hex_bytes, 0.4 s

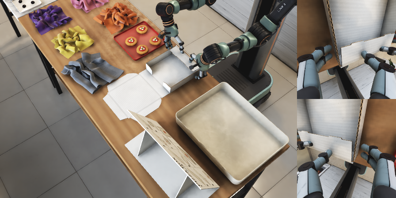R 118 1287 1209, 27 90 -34, -62 43 65, 72, tips 0 -45 145, 12 44 147, -12 44 146. L 209 1288 1072, -23 90 37, -43 -44 79, 73, tips 0 46 145, 12 -44 146, -12 -44 146. Base. Camera 2133, -2 82 56, 100 3 0

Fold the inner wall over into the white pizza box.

93574B5E78A39EF655D6F8009267BC8006D27D88006DB7D88357F38018008167FB8D58007F380B800800800800800800800800800
